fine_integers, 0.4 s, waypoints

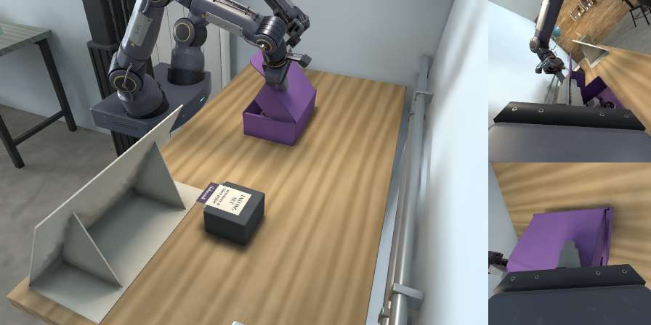R 561 -81 950, 7 50 -86, 0 -87 -50, 0. L 478 107 1006, 1 -100 0, -62 -1 -79, 2. Base. Camera 853 -1066 1459, -31 72 -62, 92 40 0
56097,-8113,94993,-26153,268,-919,0,47765,10678,100617,6433,-18348,18421,171,0,0,0

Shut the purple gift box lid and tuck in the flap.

55482,-8219,94244,-26152,264,-924,0,45943,10653,95981,-1746,-23016,22930,0,-7,-3,-1
